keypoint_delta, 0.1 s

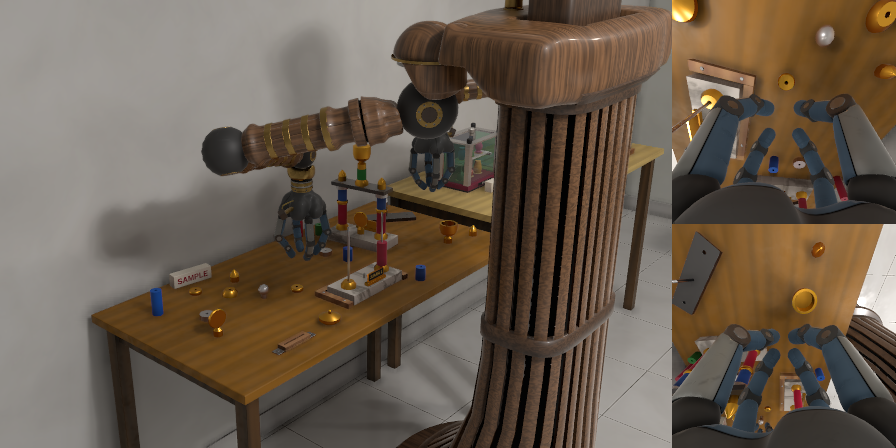R 293 796 2425, 0 100 0, 9 0 -100, 25, tips 0 -22 179, 22 0 179, 0 22 179, -22 0 179. L -97 882 2101, 0 100 0, -95 1 -32, 46, tips 0 33 179, 33 0 179, 0 -33 179, -33 0 179. Base. Camera 1713, 0 36 93, 100 1 0

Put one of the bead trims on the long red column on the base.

R500500500500500505500500496t500500500i500500500m500501500r500500500 L486531479494499499503500502t500500500i500500500m500501500r500500500 B500500500
